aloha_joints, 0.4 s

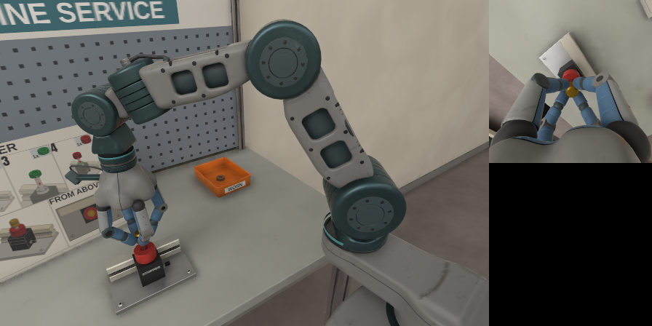R joints -7 -45 24 87 0 69 134, 480 351 128, 0 0 -100, 14 -99 0, 16, tips 0 -16 156, 19 0 156, 0 19 157, -16 0 156. Torso joints 582. Base. Camera -12 397 515, 75 -46 -47, -54 -84 -4
[-0.122, -0.788, 0.414, 1.526, -0.007, 1.204, 2.345, 0.10, 0.000, -0.016, 0.156, 0.019, 0.000, 0.156, 0.000, 0.019, 0.157, -0.016, 0.000, 0.156, 0.582, 0.000, 0.000, 0.000]

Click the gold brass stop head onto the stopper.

[-0.119, -0.793, 0.425, 1.540, -0.006, 1.177, 2.338, 0.01, 0.000, 0.011, 0.138, -0.024, 0.001, 0.121, 0.001, -0.024, 0.120, 0.024, 0.001, 0.123, 0.582, 0.000, 0.000, 0.000]
